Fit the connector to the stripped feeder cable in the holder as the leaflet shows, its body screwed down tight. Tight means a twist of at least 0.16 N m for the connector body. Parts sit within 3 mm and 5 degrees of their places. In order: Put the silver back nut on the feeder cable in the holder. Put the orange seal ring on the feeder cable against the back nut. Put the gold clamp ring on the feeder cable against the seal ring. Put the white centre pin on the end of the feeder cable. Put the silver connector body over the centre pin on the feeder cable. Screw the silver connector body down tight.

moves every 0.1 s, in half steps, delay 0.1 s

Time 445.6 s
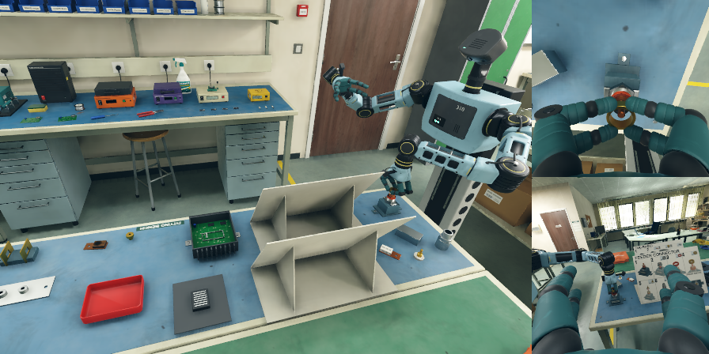C533 R595599572522507403403513479112t519434631i519566631m481566631r481434631e641640648 L634676493500600500464500593008t519513607i519489606m481490606r481512606e700625456

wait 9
L502498499
hold
hold
L502500499
L503502501499500498500
hold
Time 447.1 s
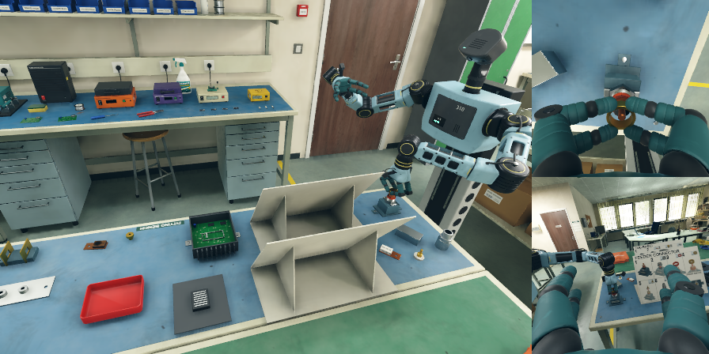C533 R595599572522507403403513479112t519434631i519566631m481566631r481434631e641640648 L633676493500600500464500593008t519513607i519489606m481490606r481512606e701626456

L503504501
L502506499
L502508499
L502508499
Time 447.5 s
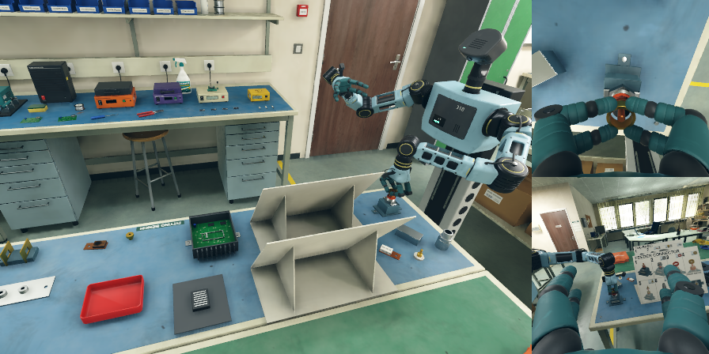C533 R595599572522507403403513479112t519434631i519566631m481566631r481434631e641640648 L633677493501600499464501593008t519513607i519489606m481490606r481512606e700626456

L503508501
L503510501
L503512501
L502512499
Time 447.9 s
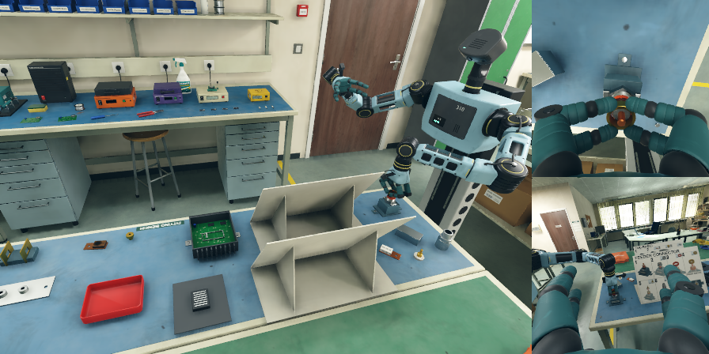C533 R595599572522507403403513479112t519434631i519566631m481566631r481434631e641640648 L633678493501600499464501593008t519513607i519489606m481490606r481512606e700626457

L502510499
hold
L503504501
hold
